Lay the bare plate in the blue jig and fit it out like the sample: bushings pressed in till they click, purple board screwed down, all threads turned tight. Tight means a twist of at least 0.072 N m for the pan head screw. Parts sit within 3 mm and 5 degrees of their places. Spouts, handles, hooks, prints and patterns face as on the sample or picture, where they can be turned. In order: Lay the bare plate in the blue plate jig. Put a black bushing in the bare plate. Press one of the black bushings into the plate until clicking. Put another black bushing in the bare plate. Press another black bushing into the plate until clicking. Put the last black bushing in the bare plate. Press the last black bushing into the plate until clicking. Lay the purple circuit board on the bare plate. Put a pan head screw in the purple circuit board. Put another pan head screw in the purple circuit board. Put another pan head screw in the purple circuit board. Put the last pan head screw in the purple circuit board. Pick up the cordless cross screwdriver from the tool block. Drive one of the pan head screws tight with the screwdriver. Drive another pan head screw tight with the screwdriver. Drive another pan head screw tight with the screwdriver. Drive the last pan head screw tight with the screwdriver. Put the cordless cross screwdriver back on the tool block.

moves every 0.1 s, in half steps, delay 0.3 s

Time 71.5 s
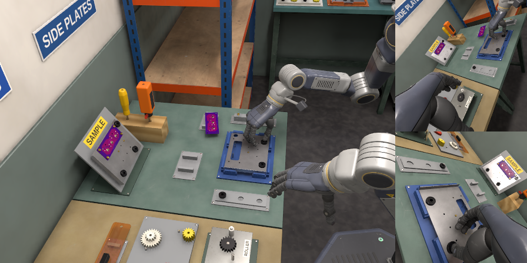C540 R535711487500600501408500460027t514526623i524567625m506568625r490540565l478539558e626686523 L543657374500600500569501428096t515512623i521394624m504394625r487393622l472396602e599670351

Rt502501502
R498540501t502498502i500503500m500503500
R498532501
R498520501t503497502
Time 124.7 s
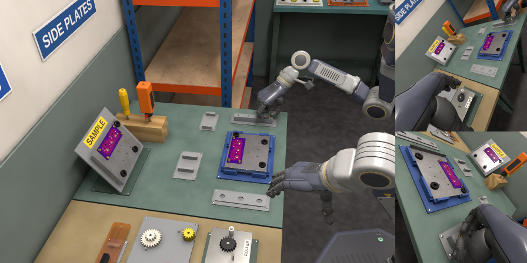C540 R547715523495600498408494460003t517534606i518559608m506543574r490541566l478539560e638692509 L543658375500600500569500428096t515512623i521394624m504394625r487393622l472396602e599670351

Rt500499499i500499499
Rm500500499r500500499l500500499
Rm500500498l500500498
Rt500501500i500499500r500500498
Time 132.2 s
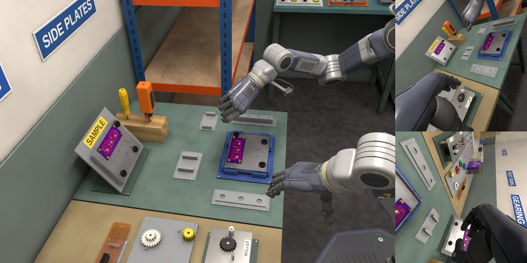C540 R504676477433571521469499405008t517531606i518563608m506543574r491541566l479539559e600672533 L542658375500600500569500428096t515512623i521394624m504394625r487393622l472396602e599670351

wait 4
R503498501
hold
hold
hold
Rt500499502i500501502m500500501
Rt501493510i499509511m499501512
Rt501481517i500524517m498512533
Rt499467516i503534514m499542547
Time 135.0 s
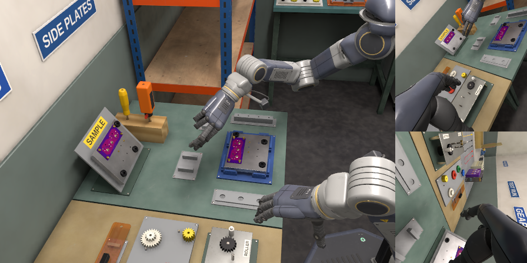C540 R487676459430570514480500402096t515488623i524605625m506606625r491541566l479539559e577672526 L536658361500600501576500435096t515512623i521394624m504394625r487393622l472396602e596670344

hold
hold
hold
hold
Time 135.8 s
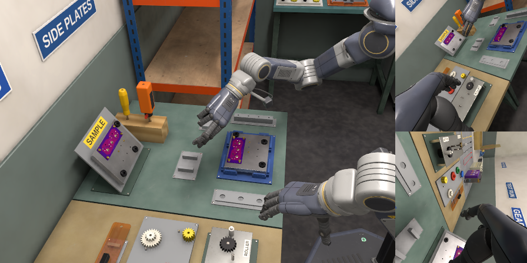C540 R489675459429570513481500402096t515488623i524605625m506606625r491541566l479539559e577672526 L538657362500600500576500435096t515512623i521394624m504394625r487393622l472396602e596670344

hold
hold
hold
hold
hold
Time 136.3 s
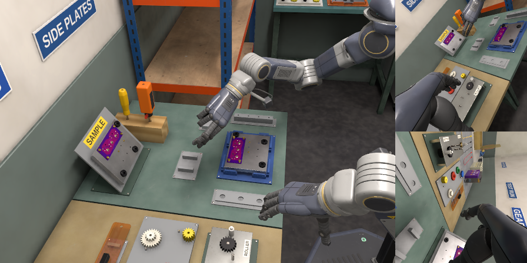C540 R488675459430570513481500402096t515488623i524605625m506606625r491541566l479539559e577671526 L537658362500600500576500435096t515512623i521394624m504394625r487393622l472396602e596670344

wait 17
R497494510t500505501i500498500m500498500
R490486521t500515501i500490500m500490500
R480476539t500516501i500489500m500488500
R469468556t500513500i500491499m500488500
R458460573m500489500
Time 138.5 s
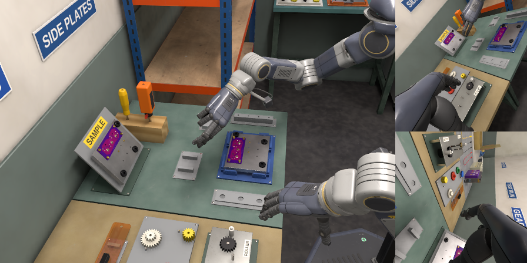C540 R488675461430570513481500402096t515491624i524602626m506605625r491541566l479539559e577670527 L537658362500600500576500435096t515512623i521394624m504394625r487393622l472396602e596670344

R454454583i500495500m500495500
R452452586t500501500i500498500m500500501
R452452586i500497500m500498500
R452450586m500498500e478450521
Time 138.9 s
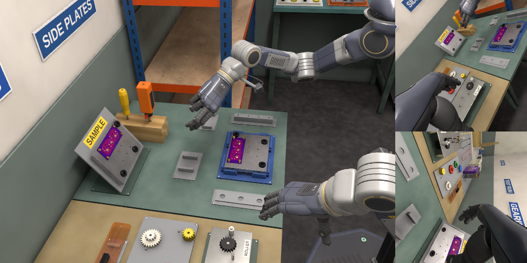C540 R480667474430570513481500402070t515506624i524591625m506590625r491541566l479539559e574663532 L537658362500600500576500435096t515512623i521394624m504394625r487393622l472396602e596670344

R451454582e476448517
R448468574
R444488561
R443508542
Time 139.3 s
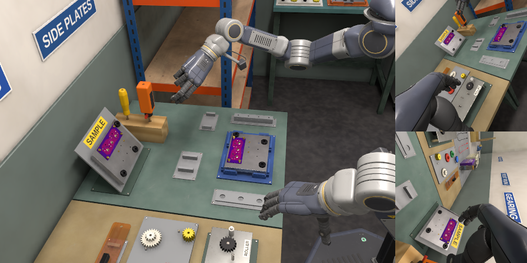C540 R470658491430570513481500402067t515507624i524588625m506588625r491541566l479539559e571656536 L537658362500600500576500435096t515512623i521394624m504394625r487393622l472396602e596670344

R448522526
R461524514
R477518506
R492508501
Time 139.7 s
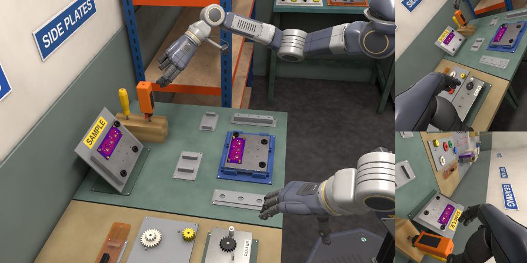C540 R456656505430570513482499402066t515507624i524588625m506588625r491541566l479539559e563647533 L537658362500600500576500435096t515512623i521394624m504394625r487393622l472396602e596670344

hold
hold
hold
R496504501t500505500i500495500m500496500
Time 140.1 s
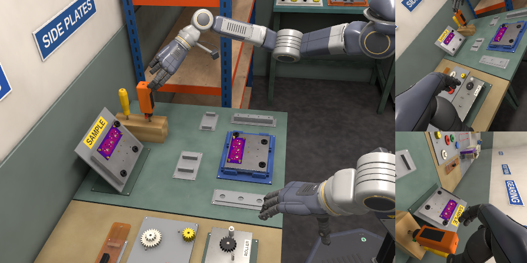C540 R451659506430570513481500402066t515507624i524588625m506588625r491541566l479539559e561647531 L537658362500600500576500435096t515512623i521394624m504394625r487393622l472396602e596670344

R486512503t500506500i500494500m500495500
R475524503i500494500m500495500
R468532505503500501500t500503500i500498500m500499500
R470532505t500511499i500494500m500495499r499500498l500500499
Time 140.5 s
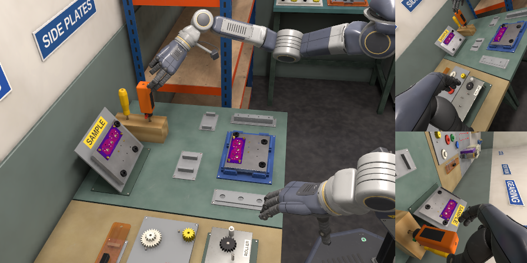C540 R450660507430570513481500402062t515509624i524585625m506586625r491541566l479539559e560646530 L537658362500600500576500435096t515512623i521394624m504394625r487393622l472396602e596670344

R478524504t500503500i500498500m500498500r499500500l500500501
R484516504t500498500i500500501
R490510502i500502500r500500501l500500501
R496506499
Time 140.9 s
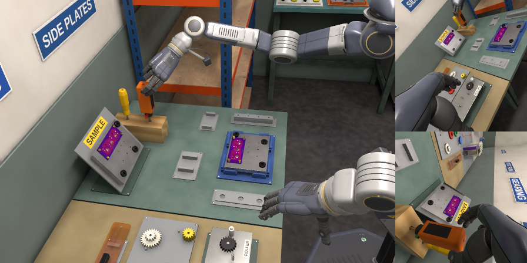C540 R443667508430570514481501402048t515517624i524579625m506581625r490541565l479539559e556645525 L537658362500600500576500435096t515512623i521394624m504394625r487393622l472396602e596670344

hold
hold
hold
hold
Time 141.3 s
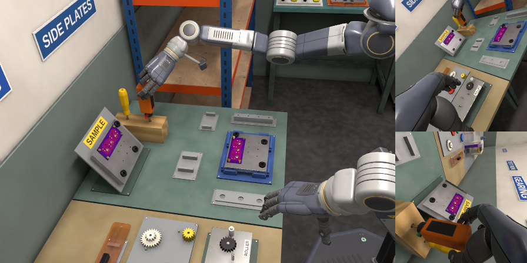C540 R440670508429569514481501402053t515513624i524580625m506581625r490540566l479539560e554644524 L537658362500600500576500435096t515512623i521394624m504394625r487393622l472396602e596670344

Rt500505500i500496500m500496500
Rt500513500i500488500m500488500
Ri500488500m500488500
Rt500503500i500499500m500498500
Rt501515497i499496499m500496498r500500498l500500498
Rt503531491i498488497m499489495r500500497l501500497
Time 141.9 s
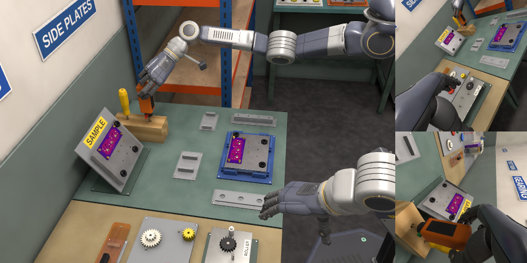C540 R440670508429569514481501402040t515519624i524574625m506574626r490541566l479539560e554644524 L537658362500600500576500435096t515512623i521394624m504394625r487393622l472396602e596670344

Rt504539485i498481495m499482493
Rm499482493r500500497l501501497
Rt504539484i498477493m500478491r500500497
Rm500478492l500500498
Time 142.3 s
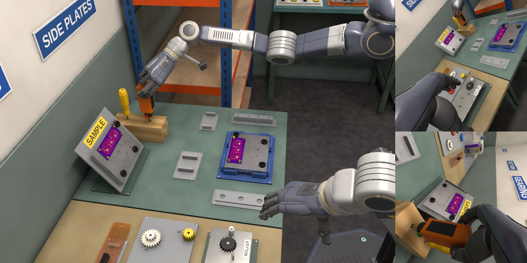C540 R440670508429569514481501402037t515522624i523574625m506574625r490540564l479539558e554644524 L537658362500600500576500435096t515512623i521394624m504394625r487393622l472396602e596670344

R504496499r500500497l500500498
R502486499t504538485i498478494l500500498
R502474499t503537486i498479494m498480493r500501497l500501498
R504452499t503535487i498480495m498481493l500501498
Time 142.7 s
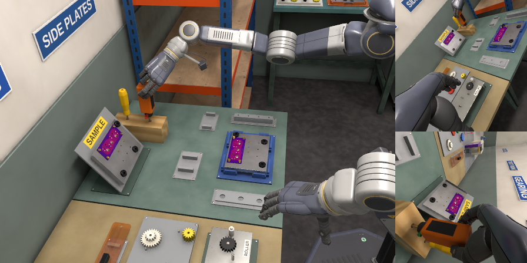C540 R440670508429569514481501402036t515523624i523573625m507573625r490540561l479540555e554644524 L537658362500600500576500435096t515512623i521394624m504394625r487393622l472396602e596670344

R506434498498500501500t502534488i498481495r500501498l500501498
R506426498t502533489m500482494r500501498e490458508
R506426498t502532489i498482495m500483494l500501499
R516428496500502500500r500501499
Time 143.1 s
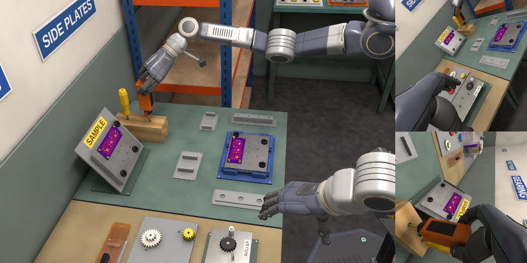C540 R440665509430570514481501402036t516522624i524573625m506573625r490541558l478541553e554642524 L537658362500600500576500435096t515512623i521394624m504394625r487393622l472396602e596670344

R531434493t502531490i498483496r499502499
R561460486500502500500
R587484477500504500500
R599502474500504500500e560552548
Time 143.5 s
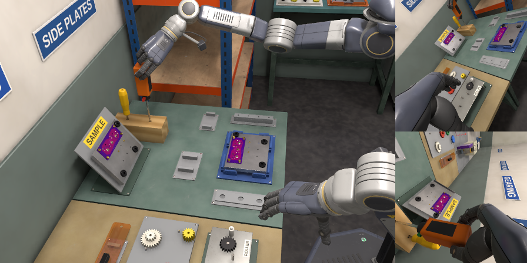C540 R441650508430570514481500402036t516522624i524573625m507573625r490542556l478542551e553634527 L537658362500600500576500435096t515512623i521394624m504394625r487393622l472396602e596670344

R601508474500504500500
R601516474500504500500
R600518472
R601518474500504500500e560544519
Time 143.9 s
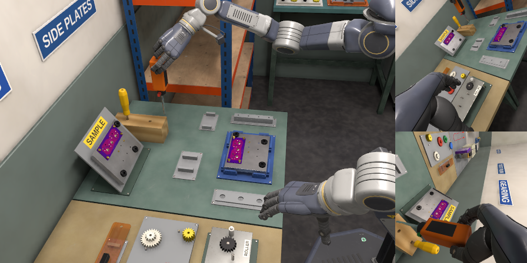C540 R460646504430569516478500403036t516522624i524573625m507573625r489543556l478542551e567645539 L537658362500600500576500435096t515512623i521394624m504394625r487393622l472396602e596670344

R601518478
R601520484499504498500
R602520488499504498500
R600520493
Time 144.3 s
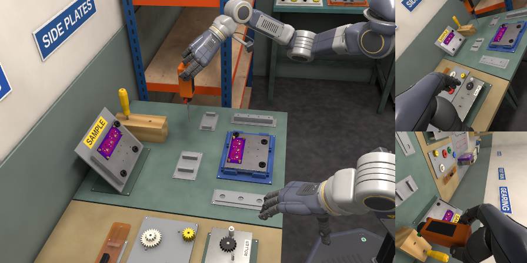C540 R482650498430569519475500403036t516522624i524573625m507573625r489543556l478542551e581656543 L537658362500600500576500435096t515512623i521394624m504394625r487393622l472396602e596670344

R594520495500502500500e571540495
R578520497500504500500
R557518498
R532518499
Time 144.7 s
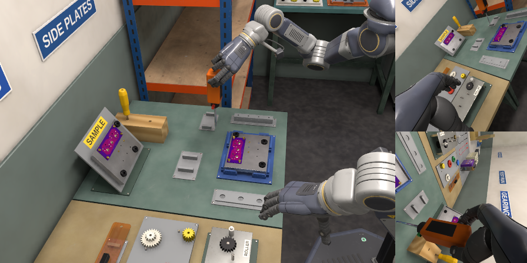C540 R504655496431569520473500404036t516522624i524573625m507573625r489543556l478542551e597666542 L537658362500600500576500435096t515512623i521394624m504394625r487393622l472396602e596670344

R513522500
R504516499
R504508499
R504504501
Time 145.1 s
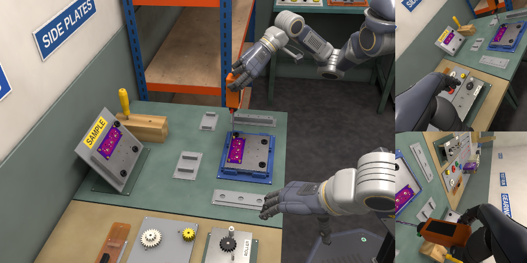C540 R514659496431569521471500404036t516522624i524573625m507573625r489543556l478542551e605672539 L537658362500600500576500435096t515512623i521394624m504394625r487393622l472396602e596670344

R503502501
R502500499
R502500499
hold
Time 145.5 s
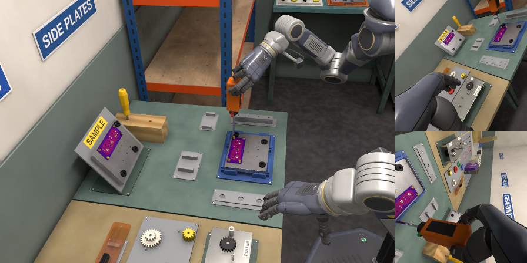C540 R514662496431569521471500404036t516522624i524573625m507573625r489543556l478542551e606674538 L537658362500600500576500435096t515512623i521394624m504394625r487393622l472396602e596670344

hold
hold
R504500499
R506502498
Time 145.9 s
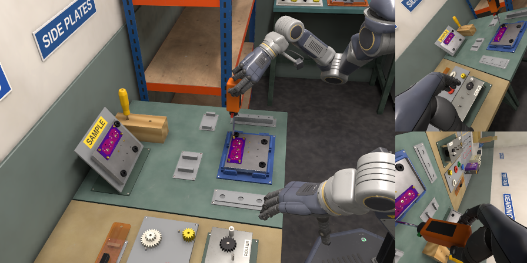C540 R514662496431569521471500404036t516522624i524573625m507573625r489543556l478542551e606674538 L537658362500600500576500435096t515512623i521394624m504394625r487393622l472396602e596670344

R506502500
R506502500
R504504501
R504504499
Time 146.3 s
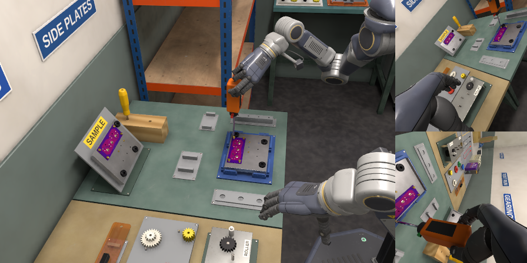C540 R514663496431569521471500404036t516522624i524573625m507573625r489543556l478542551e607675537 L537658362500600500576500435096t515512623i521394624m504394625r487393622l472396602e596670344

R504502499
hold
hold
R502500499
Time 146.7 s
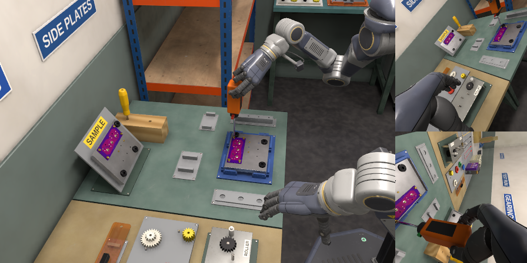C540 R515664496431569521471500404036t516522624i524573625m507573625r489543556l478542551e608675536 L537658362500600500576500435096t515512623i521394624m504394625r487393622l472396602e596670344

R502504499
R504506501
R504508501
Rt503532489i499483496m499484495
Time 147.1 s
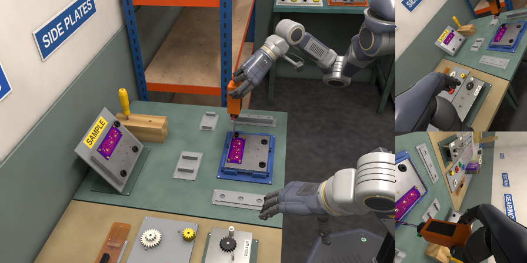C540 R515665496431569521471500404036t515522624i523573625m507573625r489543556l478542551e608676536 L537658362500600500576500435096t515512623i521394624m504394625r487393622l472396602e596670344

R500508500
hold
R501508502
hold
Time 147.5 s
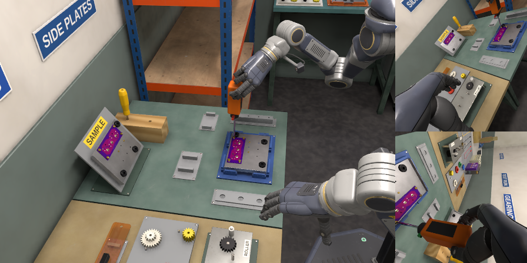C540 R515665496431569521471500404036t514522624i524572625m506573625r489543556l478542551e609677535 L538658362500600500576500435096t515512623i521394624m504394625r487393622l472396602e596670344

Rt505533489
hold
hold
hold
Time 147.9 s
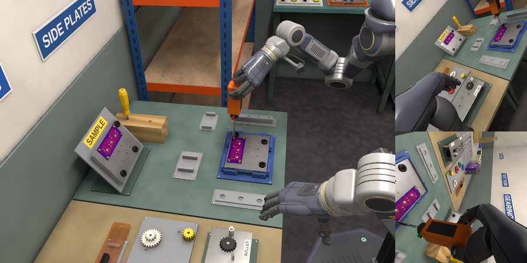C540 R515665496430569521471500404036t514522624i524572625m506573625r489543556l478542551e609677535 L537658362500600500576500435096t515512623i521394624m504394625r487393622l472396602e596670344

hold
hold
hold
hold
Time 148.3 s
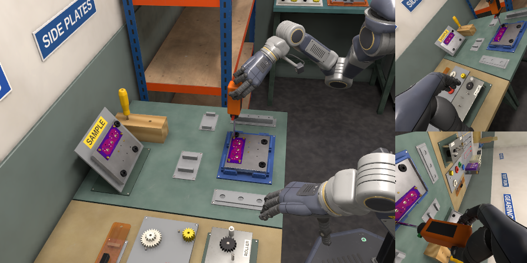C540 R515665496430569521471500404036t514522624i524572625m506573625r489543556l478542551e609677535 L537658362500600500576500435096t515512623i521394624m504394625r487393622l472396602e596670344

hold
hold
Rt506532489
hold
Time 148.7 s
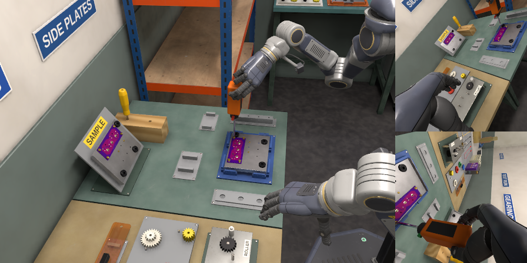C540 R515665496431569521471500404036t514522624i524572625m506573625r489543556l478542551e609677535 L537658362500600500576500435096t515512623i521394624m504394625r487393622l472396602e596670344

hold
R501508502
hold
hold
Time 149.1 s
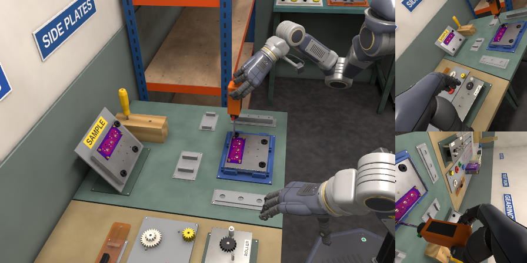C540 R515665496431569521471500404036t515522624i524572625m506573625r489543556l478542551e609677535 L537658362500600500576500435096t515512623i521394624m504394625r487393622l472396602e596670344

hold
hold
hold
hold
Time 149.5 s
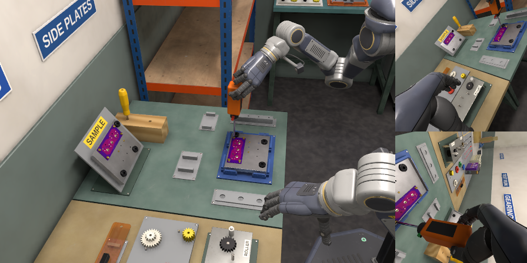C540 R515665496430569521471500404036t515522624i524572625m506573625r489543556l478542551e609677535 L537658362500600500576500435096t515512623i521394624m504394625r487393622l472396602e596670344

hold
R503508501
hold
hold
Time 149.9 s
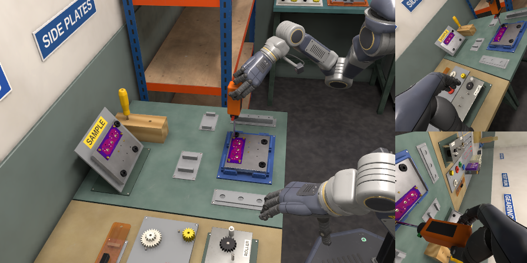C540 R515666496431569521471500404036t515522624i524572625m506573625r489543556l478542551e609677535 L537658362500600500576500435096t515512623i521394624m504394625r487393622l472396602e596670344

hold
hold
hold
Rt506533488
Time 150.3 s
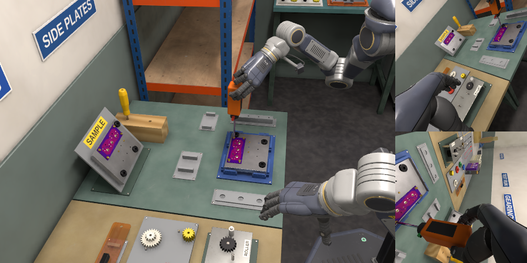C540 R515666496430569521471500404036t515522624i524572625m506573625r489543556l478542551e609677535 L537658362500600500576500435096t515512623i521394624m504394625r487393622l472396602e596670344

hold
hold
hold
Ri498482495
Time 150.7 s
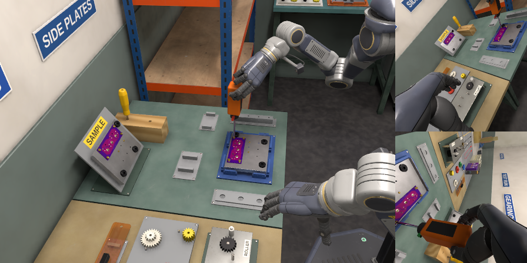C540 R515666496431569521471500404036t515522624i524573625m506573625r489543556l478542551e609677534 L537658362500600500576500435096t515512623i521394624m504394625r487393622l472396602e596670344

hold
hold
Rt506534488m499483495
hold
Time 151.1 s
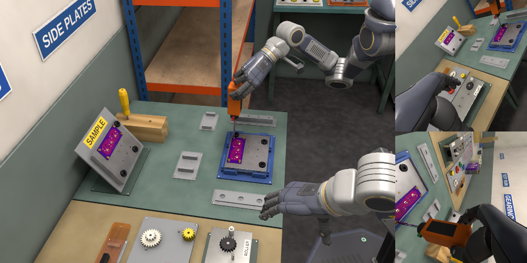C540 R515666496431569521471500404036t515522624i524573625m506573625r489543556l478542551e609677535 L537658362500600500576500435096t515512623i521394624m504394625r487393622l472396602e596670344

hold
hold
hold
R500508500
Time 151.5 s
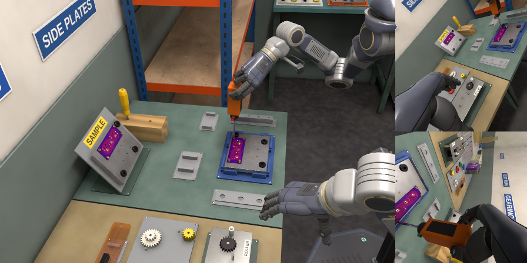C540 R515666496431569521471500404036t515522624i523573625m505573625r489543556l478542551e609677535 L537658362500600500576500435096t515512623i521394624m504394625r487393622l472396602e596670344

hold
R503506501
hold
hold
